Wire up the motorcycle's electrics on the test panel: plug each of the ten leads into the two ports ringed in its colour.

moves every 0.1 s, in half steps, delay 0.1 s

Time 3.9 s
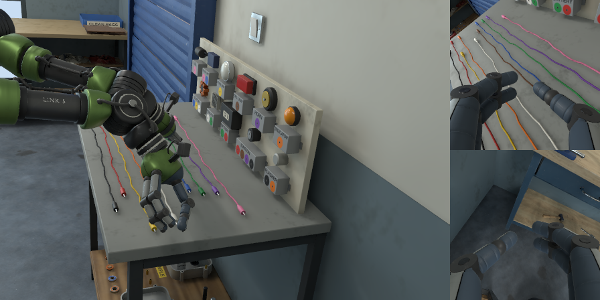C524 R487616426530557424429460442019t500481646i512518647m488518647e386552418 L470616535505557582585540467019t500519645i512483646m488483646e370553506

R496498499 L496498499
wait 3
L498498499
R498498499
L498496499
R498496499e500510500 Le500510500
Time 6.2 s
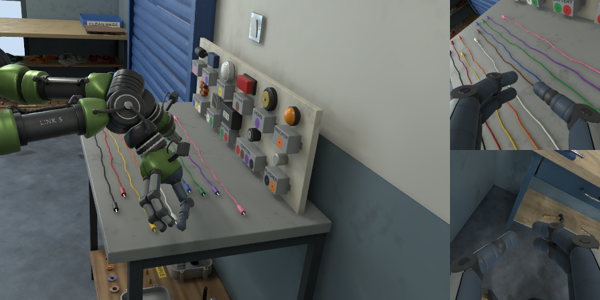C524 R487616426530557424429460442019t500481646i512518647m488518647e382575416 L470616535505557582585540467019t500519645i512483646m488483646e366576506

Re506556502 L498498499e506556500
Re505556504 Le509556499
Re507554505 Le509554499
Re509552506 Le511552500
Re509552506 Le512552498
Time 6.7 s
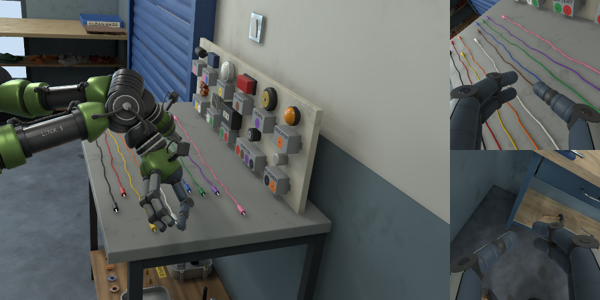C524 R487616426530557424429460442019t500481646i512518647m488518647e383588416 L470616535505557582585540467019t500519645i512483646m488483646e367589506

Re510552506 Le513552499
Re512552507 Le513552499
Re512552507 Le516552498
Re514552508 Le516552498
Re514552508 Le518552499
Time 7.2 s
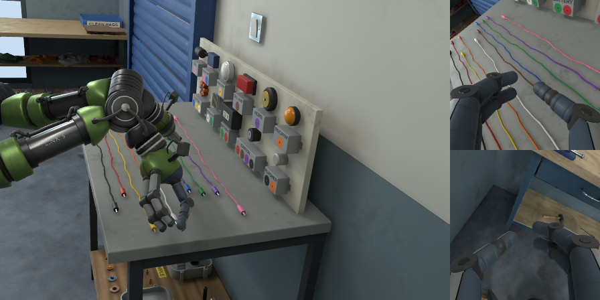C524 R487616426530557424429460442019t500481646i512518647m488518647e384597417 L470616535505557582585540467019t500519645i512483646m488483646e369598506

Re516550509 Le518550499
Re516548509 Le520548497
Re518548509 Le520548497
Re516544509 L498500499e520544497
Re516538509 Le518538499
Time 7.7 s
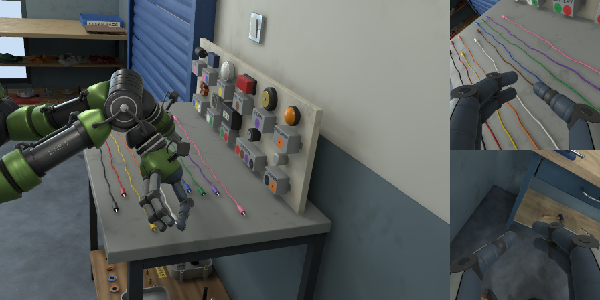C524 R487616426530557424429460442019t500481646i512518647m488518647e387607418 L470616535506557582585540467019t500519645i512483646m488483646e372608506

Re512532507 Le516532498
R498500499e512526507 Le513526499
Re510522506 Le513522499
hold
Re507514505 Le509514499
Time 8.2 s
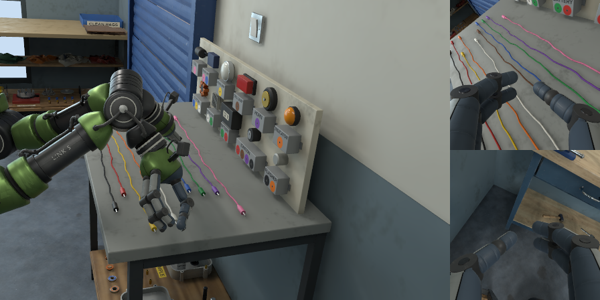C524 R487616426530557424429460442019t500481646i512518647m488518647e390614420 L470616535505557582585540467019t500519645i512483646m488483646e375615505

hold
hold
hold
hold
hold
B503505503
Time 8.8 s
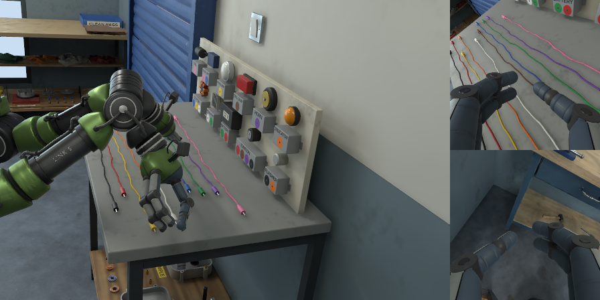C524 R487616426530557424429460442019t500481646i512518647m488518647e390615420 L470616535505557582585540467019t500519645i512483646m488483646e376616505

B509516509
B516528516
B521539522
B526547526
L498502506 B529553529
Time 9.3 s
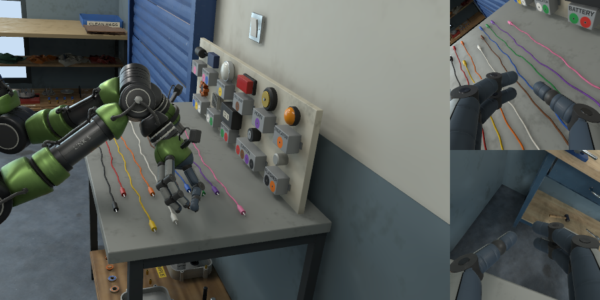C524 R493616449534557426432460438019t500481646i512518647m488518647e396615435 L471616556501556583587540471019t500519645i512483646m488483646e377616519

R496498500 B529555530
B528553530
B526549528
B523542524
B518533519
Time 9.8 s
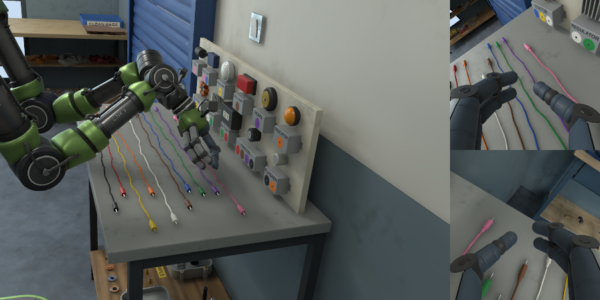C524 R502616499542557429440460431019t500481646i512518647m488518647e407615473 L468616603492557582590540481019t500519645i512483646m488483646e379616555

B512522513
B506510506
hold
hold
hold
